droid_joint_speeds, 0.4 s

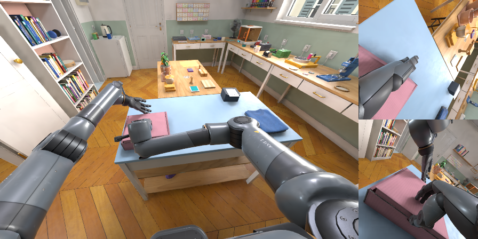R joints 68 25 -81 101 23 -82 94, 566 106 90, 16 1 -99, 99 4 16, 43, tips 17 18 124, 26 77 125, 6 79 125, -15 78 121. L joints 66 27 -37 38 103 -64 83, 777 70 151, 4 -100 -3, -42 -4 91, 22, tips 58 -103 74, 32 -129 104, 6 -153 102, -22 -144 97. Torso joints 579. Base. Head -9 43. Camera 132 -12 579, 72 -11 -68, -15 -99 0

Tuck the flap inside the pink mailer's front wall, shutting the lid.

[0.01, -0.01, 0.09, -0.04, 0.21, 0.01, -0.11, 0.61, -0.001, -0.005, 0.000, 0.000, 0.000, 0.000, 0.000, 0.000, 0.000, 0.000, 0.000, 0.000, 0.00, 0.00, 0.00, 0.01, 0.00, 0.00, 0.01, 0.77, 0.000, 0.000, 0.000, 0.000, 0.000, 0.000, 0.000, 0.000, 0.000, 0.000, 0.000, 0.000, -0.001, 0.000, 0.000, 0.000, 0.00, 0.00]
